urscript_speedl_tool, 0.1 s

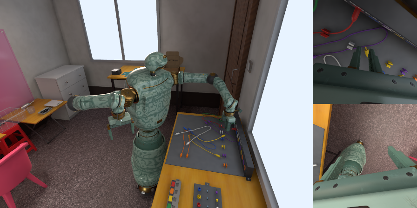R -220 601 758, 0 100 1, -92 1 -40, 110. L 478 783 1007, 4 100 0, 4 -1 -100, 20. Base. Camera 860, -2 48 88, 100 5 0

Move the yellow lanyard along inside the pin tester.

speedl(in_tool([0.000, 0.000, 0.000, 0.00, 0.00, 0.00]), a=5) # right
rq_move(0) # right
speedl(in_tool([-0.243, 0.089, 0.044, -0.01, -0.05, -0.92]), a=5) # left
rq_move(210) # left
set_base([0.000, 0.000, 0.00])
